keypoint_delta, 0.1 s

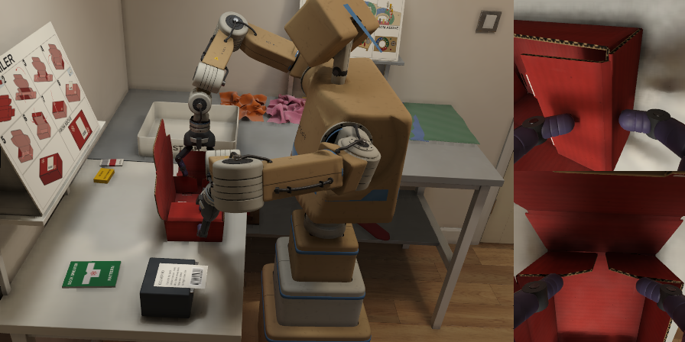R -132 801 1296, -1 100 -7, 100 1 4, 66, tips 0 -41 142, 0 41 142. L -108 815 1083, -29 84 46, 3 48 -87, 36, tips 0 25 130, 0 -28 128. Base. Camera 1680, 3 52 86, 100 -6 0

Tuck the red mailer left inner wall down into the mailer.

R500507501497502500510500501t500497501i500504502 L499503509500505477500509489t500500500i500496503 B500500500
